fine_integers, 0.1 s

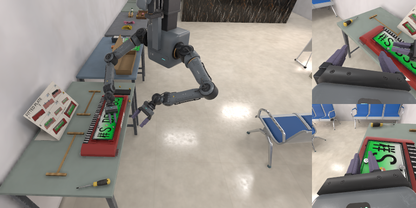R 611 54 117, 43 80 -42, 89 -44 8, 26. L 515 238 196, 84 -9 -53, -10 -99 1, 94. Base. Camera 1020 943 1100, -53 -54 -66, -72 69 1
61073,5414,11650,-19150,-12633,-12870,2623,51530,23771,19635,26984,-1317,14952,9400,0,0,0

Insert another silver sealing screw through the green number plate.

58417,3682,13292,-19257,-14378,-12523,3382,51519,23751,19626,26988,-1311,14951,9400,3,4,2
